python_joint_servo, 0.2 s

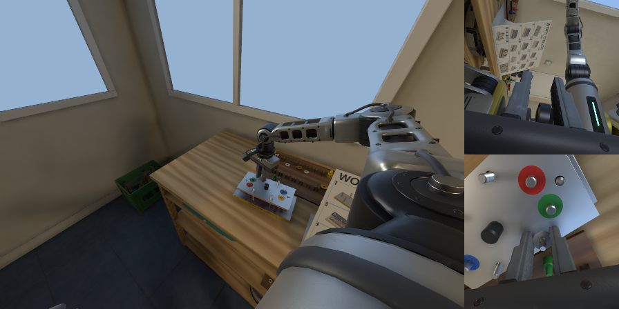R joints 79 81 -100 94 -94 69 109, 379 -470 859, 0 0 -100, 100 -8 0, 20. L joints 102 51 -148 107 -158 -66 125, 302 102 1000, -32 -95 0, -1 0 100, 25. Torso joints 437. Base. Camera 105 -58 1326, 60 -54 -59, -67 -75 0
right.servo_j([1.371, 1.412, -1.751, 1.637, -1.632, 1.198, 1.894])
right.gripper.move(0.020)
left.servo_j([1.784, 0.889, -2.575, 1.875, -2.763, -1.151, 2.184])
left.gripper.move(0.025)
torso.move(0.437)
base.move(0.000, 0.000, 0.000)

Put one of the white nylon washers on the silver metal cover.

right.servo_j([1.366, 1.409, -1.754, 1.634, -1.631, 1.190, 1.894])
right.gripper.move(0.000)
